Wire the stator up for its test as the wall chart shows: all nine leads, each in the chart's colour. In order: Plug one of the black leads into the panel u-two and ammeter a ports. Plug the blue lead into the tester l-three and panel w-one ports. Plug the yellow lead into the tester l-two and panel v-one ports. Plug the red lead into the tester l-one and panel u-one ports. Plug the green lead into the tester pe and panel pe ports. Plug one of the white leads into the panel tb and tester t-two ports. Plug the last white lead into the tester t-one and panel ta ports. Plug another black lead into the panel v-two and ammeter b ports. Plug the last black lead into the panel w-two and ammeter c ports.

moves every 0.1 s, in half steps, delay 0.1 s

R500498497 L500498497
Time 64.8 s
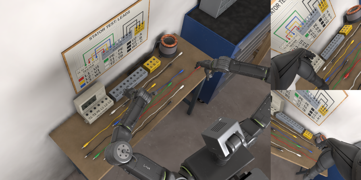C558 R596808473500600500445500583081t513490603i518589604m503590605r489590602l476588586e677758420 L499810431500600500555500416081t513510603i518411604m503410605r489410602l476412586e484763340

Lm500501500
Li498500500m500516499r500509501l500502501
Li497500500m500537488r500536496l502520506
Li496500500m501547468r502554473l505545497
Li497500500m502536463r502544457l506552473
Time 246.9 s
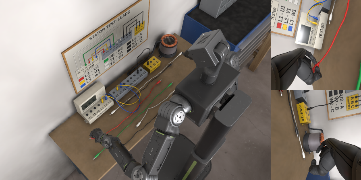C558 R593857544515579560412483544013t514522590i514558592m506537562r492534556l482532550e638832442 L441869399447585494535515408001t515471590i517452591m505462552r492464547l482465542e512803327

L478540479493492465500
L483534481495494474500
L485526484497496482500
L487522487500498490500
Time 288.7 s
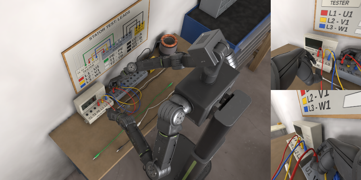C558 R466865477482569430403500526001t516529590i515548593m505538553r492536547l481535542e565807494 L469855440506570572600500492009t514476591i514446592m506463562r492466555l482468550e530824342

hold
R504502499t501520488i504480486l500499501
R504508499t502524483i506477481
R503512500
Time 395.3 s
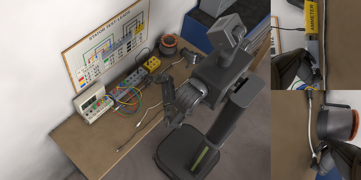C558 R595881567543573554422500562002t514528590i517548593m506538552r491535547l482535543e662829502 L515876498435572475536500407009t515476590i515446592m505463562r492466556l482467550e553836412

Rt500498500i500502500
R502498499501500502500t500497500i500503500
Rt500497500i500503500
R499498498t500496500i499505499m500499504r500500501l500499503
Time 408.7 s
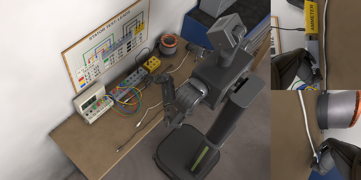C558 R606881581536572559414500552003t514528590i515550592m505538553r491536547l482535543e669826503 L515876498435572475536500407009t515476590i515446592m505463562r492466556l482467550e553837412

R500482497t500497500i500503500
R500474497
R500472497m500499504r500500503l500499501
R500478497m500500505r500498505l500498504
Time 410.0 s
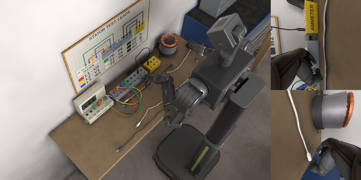C558 R606876581536572559414500552008t514525590i515554592m505537562r492534555l482533550e671825504 L515876498435572475536500407009t515476590i515446592m505463562r492466556l482467550e553837412

R500528500
R500516497
R500506497
hold
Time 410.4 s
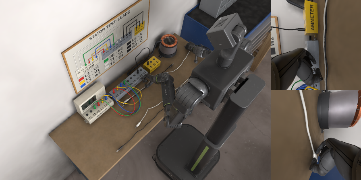C558 R606882582536572559414500552008t514525590i515554591m505537562r492534556l482533550e669826503 L515876498435572475536500407009t515476590i515446592m505463562r492466556l482467550e553837412

hold
hold
R500498497t500504500i500495500
R500494497
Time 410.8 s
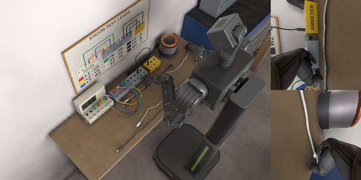C558 R606882582536572559414500552008t514525590i515554591m505537562r492534556l482533550e668826503 L515876498435572475536500407009t515476590i515446592m505463562r492466556l482467550e553836412

hold
R502494499i501495500
R500488497t501502498i501496497
R500478497t502511493i503488492m500500498r500500498l500500498
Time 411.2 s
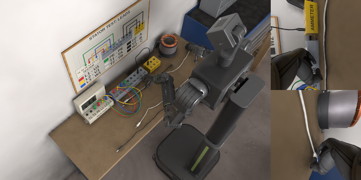C558 R606881582536572559414500552003t514528590i515550592m505537562r492534556l482533550e669826503 L515876498435572475536500407009t515476590i515446592m505463562r492466556l482467550e553837412

R497468492t503520487i504482486m500500497
R494464492t503522486i505481485r500500497l501500498
R494474492t503523485i505479484m500500497l501501498
Rr500500498
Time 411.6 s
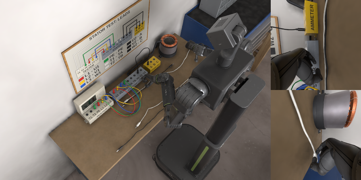C558 R606877581536572559414500552002t515528590i515549591m505537560r492534553l482533548e670825504 L515876498435572475536500407009t515476590i515446592m505463562r492466556l482467550e553837412

Rm500500497r500500498l500500498
Rt503523484r500500498l500500498
R500498497
R502492499m500500498r500500498l500500498
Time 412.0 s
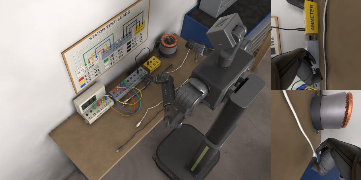C558 R605875581536572559414500552002t515529590i515549592m505537556r492534551l482533546e671825504 L515876498435572475536500407009t515476590i515446592m505463562r492466556l482467550e553837412

R503468508508498497500
R507442515514498492500
R507424522518496491500i505478483m500501498r500501498l500501499
R508418524520496490500
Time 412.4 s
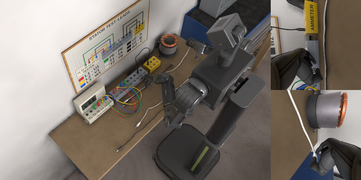C558 R606869583537568563414500551002t515529591i515549592m505537555r492533549l482533544e672823505 L515876498435572475536500407009t515476590i515446592m505463562r492466556l482467550e553837412

R510418525520496490500e519474528
R512420526520498490500
R514424527515498491500
R516430528514498492500
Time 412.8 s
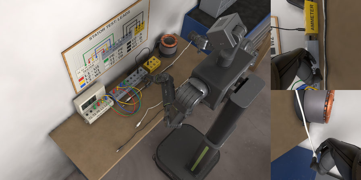C558 R608854588540558571413499549002t515529591i515548592m505538553r492534548l482534543e676819509 L515876498435572475536500407009t515476590i515446592m505463562r492466556l482467550e553836412

R520434530512498493500
R523438530511500494500
R524440532511500494500
R523440530509500495500
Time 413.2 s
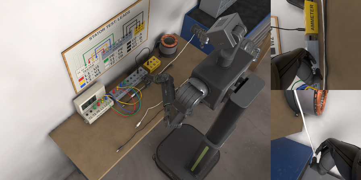C558 R612842594541551576412500548002t515529591i515548592m505538553r492534548l482534543e679814514 L515876498435572475536500407009t515476590i515446592m505463562r492466556l482467550e553836412

R523440530509500495500
R524440532509502495500
R524440532511502494500
R522446528509500495500
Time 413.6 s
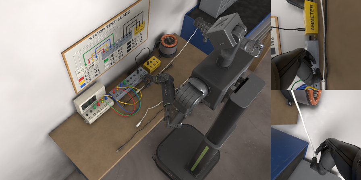C558 R616832601543545578412500548002t515529591i515548592m505538553r492534548l482534543e682808518 L515876498435572475536500407009t515476590i515446592m505463562r492466556l482467550e553836412

R509472511508500497500
R494500492
R488510484
R491506489
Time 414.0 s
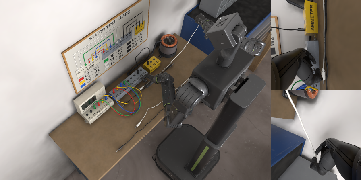C558 R618828603544542580412499548002t515529591i515548592m505538553r492534548l482534543e683806520 L515876498435572475536500407009t515476590i515446592m505463562r492466556l482467550e553836412

hold
hold
hold
L493506488
L484512479
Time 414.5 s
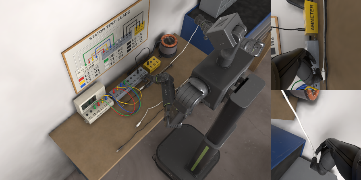C558 R617828602544541580412499548002t515529591i515548592m505538553r492534548l482534543e683807519 L515876498435572475536500407009t515476590i515446592m505463562r492466556l482467550e553836412

L478518472
L479520473
L485522481
L491522489
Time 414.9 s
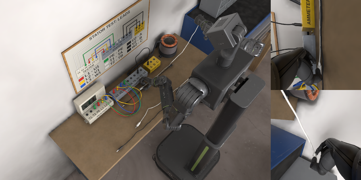C558 R617828602544541580412499548002t515529591i515548592m505538553r492534548l482534543e683807519 L512879494435572475536500407009t515476590i515446592m505463562r492466556l482467550e552836409

L496516495
hold
hold
Lt502500502
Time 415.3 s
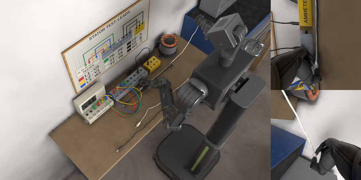C558 R617828602544541580412499548002t515529591i515548592m505538553r492534548l482534543e683807519 L512881493435572475536500407008t513475589i515446592m505463562r492466556l482467550e552836408

hold
Lt502501502i500503500
L496502498i501505500
L496500498t502501501i501506499
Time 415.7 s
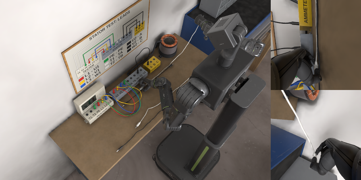C558 R617828602544541580412499548002t515529591i515548592m505538553r492534548l482534543e683807519 L512881493435572475536500407008t513475589i515447592m505463562r492466556l482467550e552836408

Li501506499
L498500497t501501501i500505500
Lt501496499i500504498
L498500497t502486495i502512492m500500498r500500498l500500498
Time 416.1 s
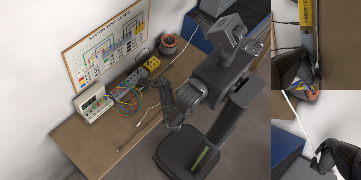C558 R617828602544541580412499548002t515529591i515548592m505538553r492534548l482534543e683807519 L512881493436572475536500407005t514476590i515453592m505463562r492466556l482467550e552836408

L498492497t504477489i505519485m500500497l501500498
L499482498t504476486i504520484r500500497
L501470502t504476485i504520484m500500497l501499498
L505466504t504475483r500500498
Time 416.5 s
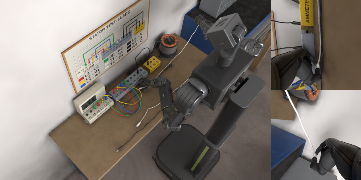C558 R617828602544541580412499548002t515529591i515548592m505538553r492534548l482534543e683807519 L511880493436572475536500407002t514474591i516454591m505463559r492466554l482467548e552836408

L507474502i505521483m500500497r500500498l500500498
L504486499r500500498l500500498
hold
Li505521482m500500498r500500498l500500498
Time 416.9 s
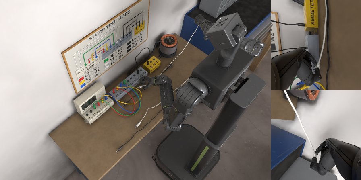C558 R617828602544541580412499548002t515529591i515548592m505538553r492534548l482534543e683807519 L512875494435572475536500407002t513473592i516454592m505463556r492466551l482467546e552836408

hold
R500498497498498501500 L500496497
R497498492497488510500 L506476498m500499498r500499498l500499499
R492496486496476518500e533476487 L512456496
R490498480497468525500e541470481 L516440495
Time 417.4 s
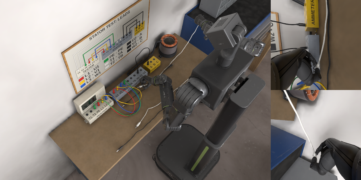C558 R616828602541543580411498546002t515529591i515548592m505538553r492534548l482534543e684806519 L512874494435572475536500407002t513473592i516454592m505463554r492466549l482467544e552836408

R490496480498466527500t502523483r500501499l500501499e538472478 L515436493
R487496477498466527500e534478476 L507432492508496501500
R484496472495466526500e529482475 L497430490517492502500
R478498462494464525500 L487432487525488503500
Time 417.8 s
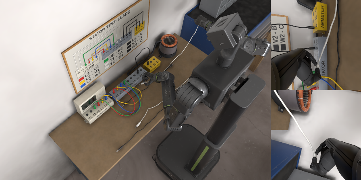C558 R614828599520548585406486530002t515529591i515548592m505538553r492535547l482535543e690802515 L515865493435572476536501407002t513473592i516454592m505462553r492465548l482466544e553837407

R474496450491464525500 L483434485529486505500
R465496429490466523500t505522484i505478481r499501500 L479438483532486506500
R456496410489466521500 L475440481532484506500
R449498398487468520500 L471444479532484503500e494500482
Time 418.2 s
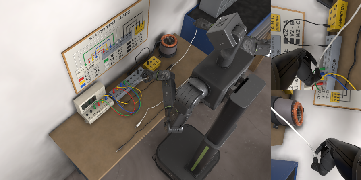C558 R608828591490554584405470508001t512530590i515549593m505538553r492535547l482535542e695798511 L512851492436575484543518412002t513473592i516454592m505462553r492465548l482466544e554837404

R447498392486468518500 L464448477533484500500
R444498389485470517500 L458456472533486497500
R444498389484470515500 L453462468531486494500
R443498390484468515500 L445470464531486491500
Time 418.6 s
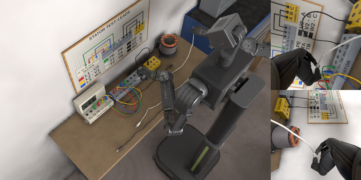C558 R598828572468558575409459492002t513529590i516549593m505538553r491536547l482535542e697798506 L506842488437577494551535422002t513473592i516454592m505462553r492465548l482466544e553837400

R443498390483468518500 L439476461531486488500
R441500391483470518500 L435480459531486488500
R440498392481472515500 L434482457530486487500t504480487i504518486r500499499l500499499
R433498397477474510500 L433482456530486487500
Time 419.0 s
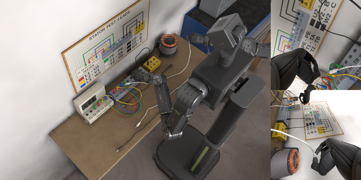C558 R587828552449560561416449481002t513529590i516549593m505538553r491536547l482535542e697800505 L496837482443582504561546435000t514466588i517460589m505462553r492465548l482466544e551836395

R440498415479480506500 L445486462526488488500t504479486i504518485
R461498449486488501500 L467492477t504481488i504515488e489494483
L488496491t503484490i503512490m500500501l500500501e492496493
L499498498501498502500t503485491i503512491r500500501
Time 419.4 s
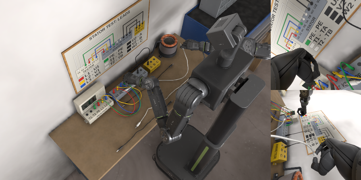C558 R576828536439564547421442477002t513529590i516549593m505538553r491536547l482535542e693803508 L486835476449585513568550447000t514466590i517460590m505462553r492464547l482465543e548835391

Lt503487492i503510492m500500499r499499500l501500500
Lt503489493i503508493m500500498r500499498l500499498
Lt502492495i502505495r500499498
Lt502496497i502502497m500499498r500499498
